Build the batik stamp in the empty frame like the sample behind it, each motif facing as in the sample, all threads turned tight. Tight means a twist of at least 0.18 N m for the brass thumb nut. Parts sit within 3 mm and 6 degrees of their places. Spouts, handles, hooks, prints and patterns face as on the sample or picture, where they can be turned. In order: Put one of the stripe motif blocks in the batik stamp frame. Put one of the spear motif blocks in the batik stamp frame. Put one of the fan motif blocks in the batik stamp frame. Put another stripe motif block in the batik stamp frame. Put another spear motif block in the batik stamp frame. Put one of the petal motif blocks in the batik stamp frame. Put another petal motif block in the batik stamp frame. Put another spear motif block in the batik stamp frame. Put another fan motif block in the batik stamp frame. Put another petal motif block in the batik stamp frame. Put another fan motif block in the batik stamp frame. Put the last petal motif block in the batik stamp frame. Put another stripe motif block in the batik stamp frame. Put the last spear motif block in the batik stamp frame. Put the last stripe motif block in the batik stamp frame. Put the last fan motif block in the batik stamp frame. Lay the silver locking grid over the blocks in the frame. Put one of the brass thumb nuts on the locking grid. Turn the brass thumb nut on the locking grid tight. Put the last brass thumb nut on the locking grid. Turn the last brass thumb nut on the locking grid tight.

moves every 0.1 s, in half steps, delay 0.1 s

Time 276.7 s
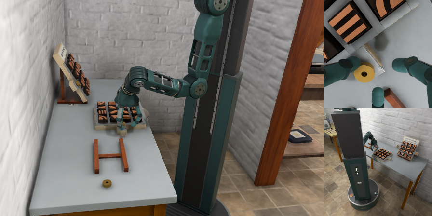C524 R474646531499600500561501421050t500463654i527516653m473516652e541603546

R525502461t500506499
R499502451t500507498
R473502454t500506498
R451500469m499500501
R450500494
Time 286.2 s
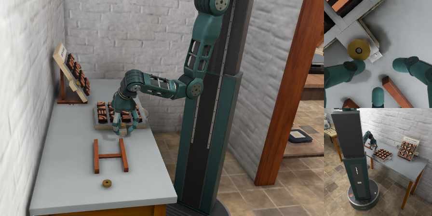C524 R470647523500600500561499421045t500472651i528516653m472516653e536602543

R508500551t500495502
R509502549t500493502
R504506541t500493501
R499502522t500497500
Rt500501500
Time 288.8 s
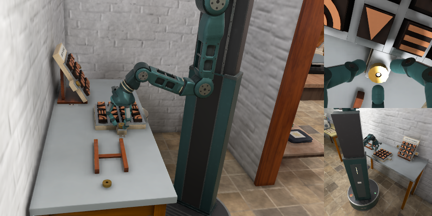C524 R468647533500600500600500504039t500472652i524514652m476514653e549603550

Rt500503500i498499500m502499500
R500502500t500505500i496498500m504498500
R500504500t500505500
Rt500505500i496498500m504498500
R500502500t500505500i496498500m504498500
R500502500500506500500t500505500i496498500m504498500
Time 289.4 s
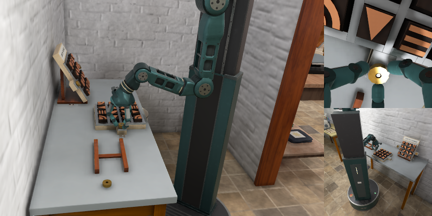C524 R468647533500600500600500504030t500478652i520512652m480512652e548603550

R500500500500514500500t500502500i501500500m504498500
R500500500500526500500t500506497i492496496m507496496
R500502500500536500500t500518491i478487487m522488487
R502502501500556500500t500523488i472484482m527484482
R502500501500572500500t500525486i471483480m529483479
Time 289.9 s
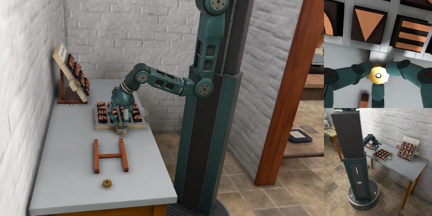C524 R468648533500600499599500488023t500481652i518510652m483510652e548603550

R502500501501582498500t500527483i468482476m532482476
R502500501501584498500t500529482i465480473m534480473
R502498501501584498500t500529482
R504498500500578500500
R504498500500552500500t500528482i465479472
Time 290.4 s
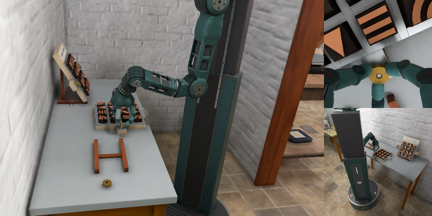C524 R468648533500600499570500428021t500483651i518510651m484509651e540603547

R504498500501524498500
R504498500501508498500
hold
R505498499500510500500
R505498499498540499500
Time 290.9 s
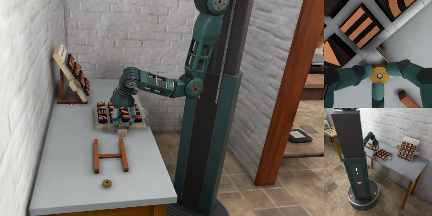C524 R468648533500600500553500415020t500483651i518510651m485509651e537602545

R505498499498566499500
R505498499500554500500
R504498498500528500500
R505498496
hold
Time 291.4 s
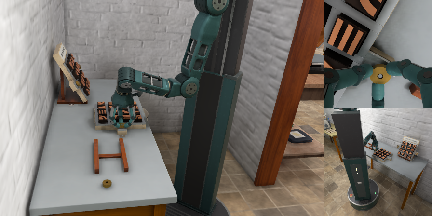C524 R468648534499600500525501403021t500483651i518511652m485509651e532602543

Rt500521488i471483481m526486482
Rt500507496i489494495m510495495
R505496496t500499500i500500501m500500501
Rt500499500i501500500m499501500
R502496497t500499500i502501500m499500500
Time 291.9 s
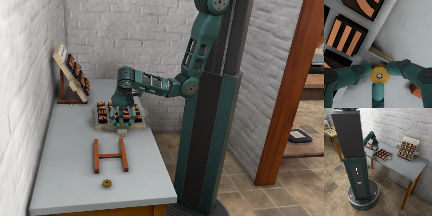C524 R468647533499600500523500403025t500480652i519511652m483510652e532602543

R501496498t500500499i502501499m499501499
R501496498499494497500t500497499i504502500m496502499
R500498500500462500500t500496499m496502500
R500500500500426500500t500495500i502501501m496502501
R502502501500406500500t500497501
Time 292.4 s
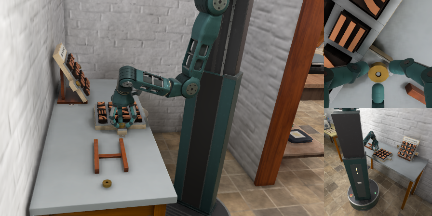C524 R468647533500600500538500408034t500475651i523513652m479512652e533602543

R502500501500402500500
R502500501499402502500m499501500
R500500500499402502500
R500500500500402500500
R500500500500408500500
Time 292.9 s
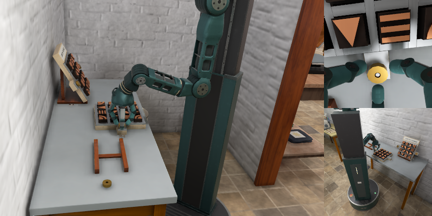C524 R468647533500600500595500470037t500473652i523513653m477513652e545603549

R499498502499440502500
hold
R500500500
R500502500500500500500
hold
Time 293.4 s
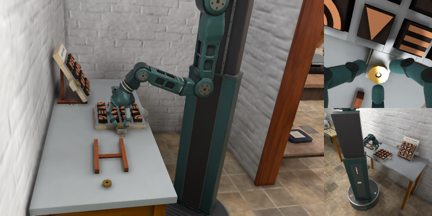C524 R468647533500600500600500504037t500473652i523513653m477513652e549603550

hold
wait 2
Rt500505500i495497500m504498500
R501502498
R501504498t500505500i495497500m504498500
Rt500505500i495497500m504498500
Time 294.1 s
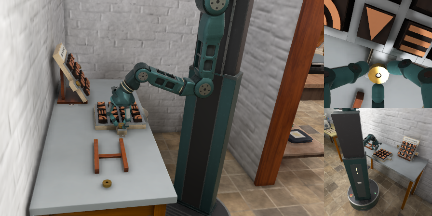C524 R468647533500600500600500504029t500477652i520511653m480512652e549603550

R500502500500506500500t500505500i499500499m504498500
R500500500500514500500t500499500m504498500
R500500500500526500500t500505498i491495496m507496497
R500500500500538500500t500517491i477487487m520489488
R500502500500556500500t500524487i470483481m527485481
